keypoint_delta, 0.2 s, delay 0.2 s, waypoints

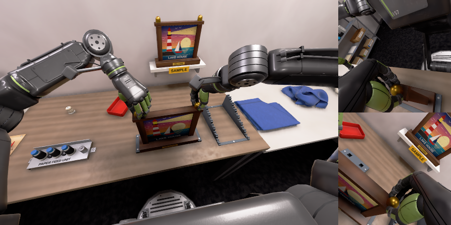R 110 305 315, 0 100 -1, -33 1 94, 18, tips 15 31 124, 22 63 126, 4 65 125, -12 58 122, -28 60 109. L -118 305 272, 0 100 0, -80 0 60, 18, tips 15 -31 124, 21 -63 126, 4 -64 125, -13 -58 121, -27 -59 109. Base. Camera 553, 0 74 67, 100 0 0

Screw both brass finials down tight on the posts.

R500499501481501513516500489t500499500i500501500m500501500r500499500l500500500 L501499501520500500477500501t500501500i500499500m500499500r500500501 B500500500
